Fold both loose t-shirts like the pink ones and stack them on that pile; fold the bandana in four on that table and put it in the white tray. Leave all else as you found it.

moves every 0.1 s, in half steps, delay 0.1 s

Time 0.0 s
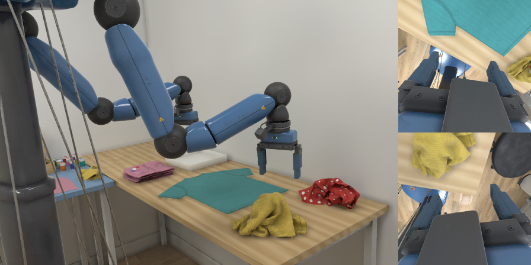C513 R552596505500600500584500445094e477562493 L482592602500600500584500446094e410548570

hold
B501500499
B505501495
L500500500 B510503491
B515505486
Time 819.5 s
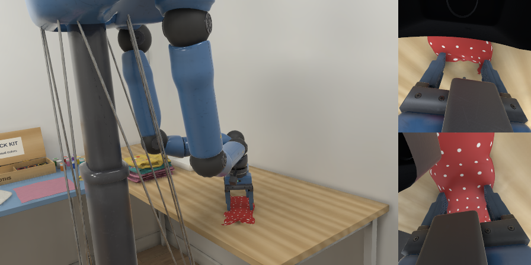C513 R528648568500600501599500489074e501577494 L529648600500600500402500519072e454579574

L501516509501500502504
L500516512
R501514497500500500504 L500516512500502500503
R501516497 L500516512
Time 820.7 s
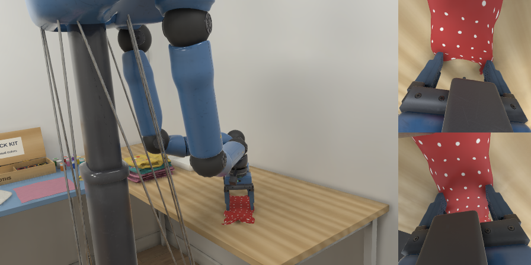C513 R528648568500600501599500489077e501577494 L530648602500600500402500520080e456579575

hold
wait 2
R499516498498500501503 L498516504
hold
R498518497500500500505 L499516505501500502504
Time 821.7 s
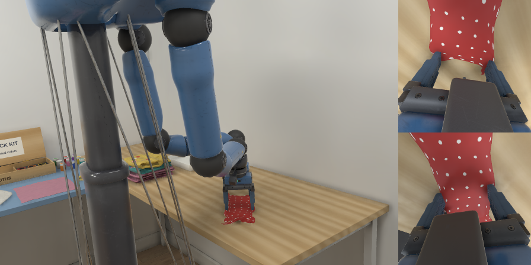C513 R527648568500600501599500489084e501577494 L530648603500600500402500520086e456579575

L499516505
R500518496498500501504 L497516506501500502504
R498518497 L498518508
hold
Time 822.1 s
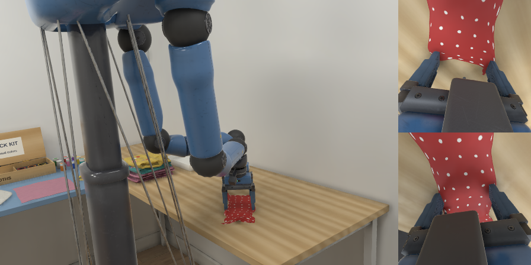C513 R527648568500600501599500489089e501577494 L530648603500600500402500520092e456579575

L497516506
hold
L499516505
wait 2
R500502496 L499502505
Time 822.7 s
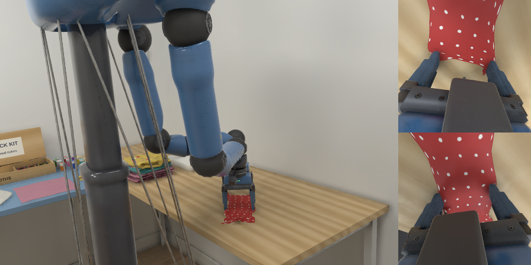C513 R527648568500600500599500489090e501577494 L530648604500600500402500520092e457579576

R500488496500498500500 L497486506501498502500
R504468502500490500500 L497468506501490502500
R508456505500482500500 L492458507501480502500
R515462505500474500500 L486464511502472499500
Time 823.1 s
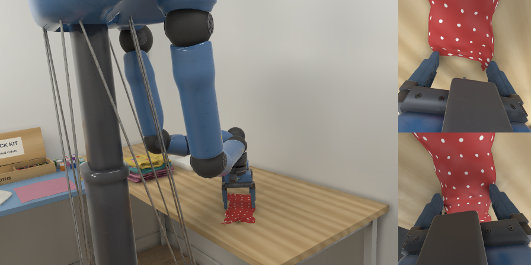C513 R527645568500600500600500493090e501577493 L530645605499600500401499516092e456579575

R518476508500470500500 L481476516502468499500
R522486513500470500500 L481486518500468500500
R521494516500468500500 L485494518498468501500
R519498517500468500500 L483498515498466501500
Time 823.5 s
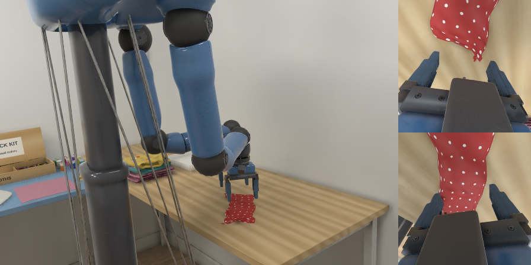C513 R531639570500600500599500514090e502577496 L526638608499600500400499493092e454579575

R519500517500468500500 L482498513500466500500
R521498516499468498500 L482500508502468499500
R518498515499470498496 L482500506501468502496
R518498515500470500500 L485498506501466502500
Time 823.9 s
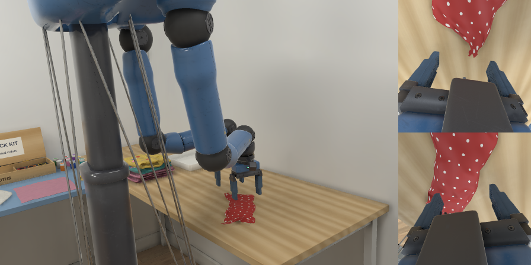C513 R536638574500600500592500538090e505575500 L522638611499600500405499468092e451579574

R520500518500468500480 L489500504500466500481
R519502521500468500500 L488502500500468500500
R516500523500470500479 L488502500500468500467
R514500524500470500500 L488502500500466500500
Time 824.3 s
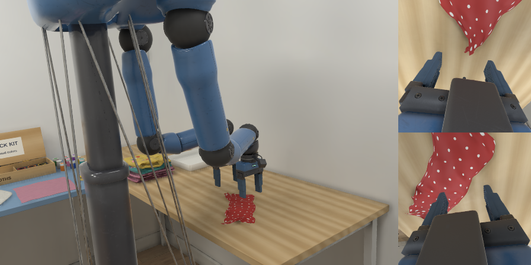C513 R540638578500600500581500559070e508573505 L519638612499600500417499445076e450579573

R514500527502468499482 L487500498500466500481
R511502531502468499500 L489500497500468500500
R510502529500468500484 L492502498500468500485
R510502529500468500500 L494504497500466500500
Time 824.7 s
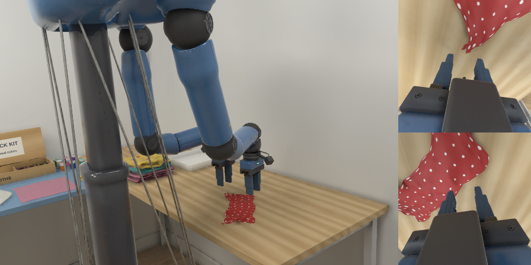C513 R543638584500600500564500577038e510570511 L517638611499600499434499425042e448579572

R508502530500470500500 L495504499500466500500
R506502529500470500500 L496504498500468500500
R503504528500468500500 L498504497500468500500
R503506528500468500500 L500506496500466500500
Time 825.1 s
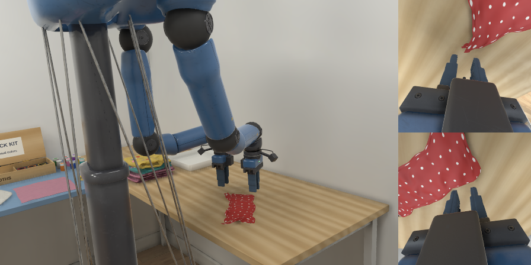C513 R545639590500600500544500590024e513566518 L515639611499600499455499411028e447579572

R501506530500470500500 L502508496500468500500
R500506528502472499500 L502508496500472500500
R500506523502476499500 L502506496500474500500
R499506517500482500500 L502504496500480500500
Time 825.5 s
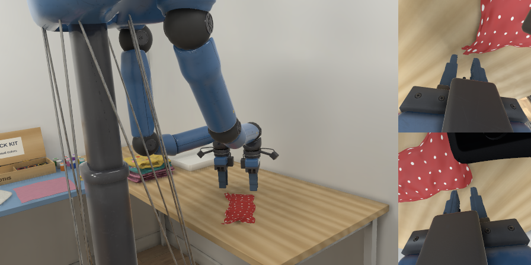C513 R545640597500600500521500598024e515561525 L516640610499600499478499402028e446579571

R498502513500488500500 L502502496500488500500
R499502505500494500500 L501502497500494500500
hold
hold
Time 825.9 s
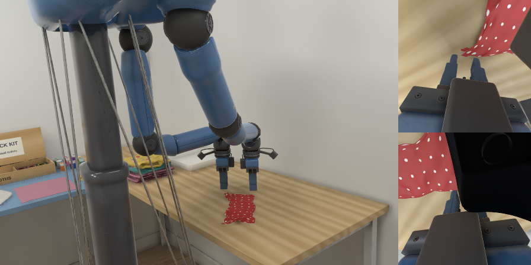C513 R545641600500600500511500599024e516558529 L516641610499600499489499401028e447579572

hold
R499502498 L502502499
R499508498 L505508497502500499500
R496514498 L507514496
R496516498 L504516495502500499500
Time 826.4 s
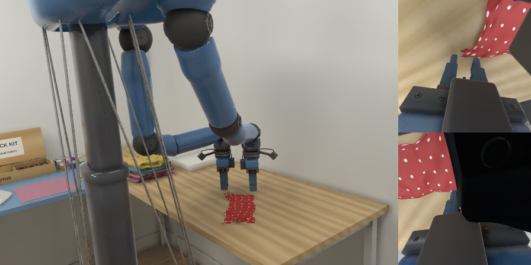C513 R545642600500600500511500599024e516558529 L517642609500600500489500401028e447579572

R499516498 L503516498
R500514500 L499516498
R501510502 L500510500
R500508500 L500508500
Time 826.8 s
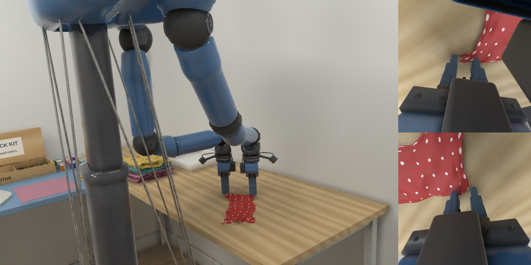C513 R544646599500600500511500599024e517557531 L517646609500600500489500401028e447579572

hold
hold
hold
R500500500
hold
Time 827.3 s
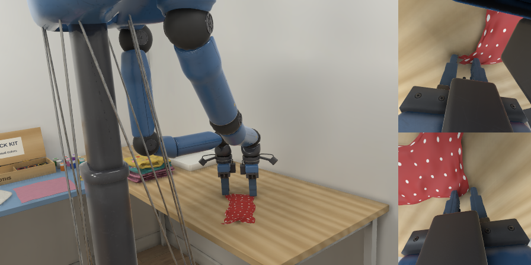C513 R544647599500600500511500599024e517556531 L517647609500600500489500401028e447579572

R500506500 L498506501
R500510500 L498512501
L500512500
L499510498
